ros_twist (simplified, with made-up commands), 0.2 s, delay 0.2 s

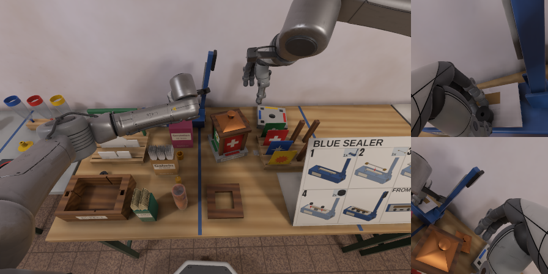R 584 -116 323, 0 1 -100, 98 19 0, 64, tips 12 11 134, 26 91 135, 7 91 136, -11 43 71. L 737 131 83, 0 1 -100, -88 -47 0, 21, tips 15 -32 135, 26 -70 137, 7 -67 136, -11 -43 71. Base. Head 2 50. Camera 134 1 654, 63 3 -77, 4 -100 0

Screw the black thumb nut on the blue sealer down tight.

right_twist: {linear: {x: 0.000, y: 0.000, z: 0.000}, angular: {x: 0.00, y: 0.00, z: 0.00}}
right_gripper: {position: 0.064}
right_thumb: {thumb_x: 0.000, thumb_y: 0.000, thumb_z: 0.000}
right_index: {index_x: 0.000, index_y: 0.000, index_z: 0.000}
right_middle: {middle_x: 0.000, middle_y: 0.000, middle_z: 0.000}
right_ring: {ring_x: 0.000, ring_y: 0.000, ring_z: 0.000}
left_twist: {linear: {x: 0.002, y: 0.000, z: 0.000}, angular: {x: 0.01, y: 0.01, z: -1.82}}
left_gripper: {position: 0.003}
left_thumb: {thumb_x: 0.003, thumb_y: -0.016, thumb_z: -0.005}
left_index: {index_x: -0.001, index_y: 0.009, index_z: -0.002}
left_middle: {middle_x: -0.003, middle_y: 0.008, middle_z: -0.003}
left_ring: {ring_x: 0.000, ring_y: 0.000, ring_z: -0.009}
cmd_vel: {linear: {x: 0.000, y: 0.000}, angular: {z: 0.00}}
head: {pan: 0.00, tilt: 0.00}
